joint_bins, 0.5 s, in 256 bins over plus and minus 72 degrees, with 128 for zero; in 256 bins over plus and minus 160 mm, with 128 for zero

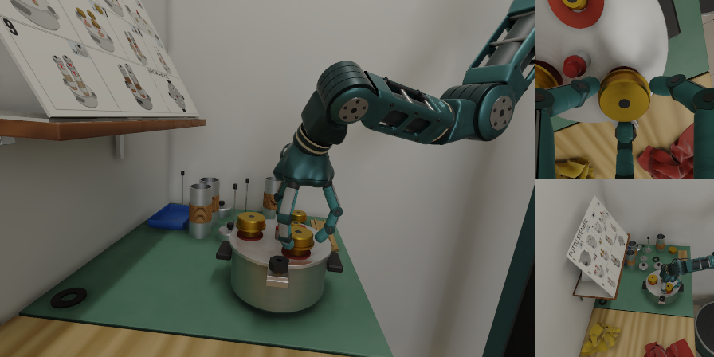R joints -24 26 72 -39 -91 -103, 526 121 145, -1 0 -100, -54 84 1, 59, tips 0 -38 153, 33 19 152, -32 18 152. Torso joints 827. Base. Camera 576 568 341, 2 -97 -22, -100 -4 7

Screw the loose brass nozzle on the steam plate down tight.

136 115 149 164 164 48 82 128 134 128 124 126 128 132 126 128 128 128 128 128
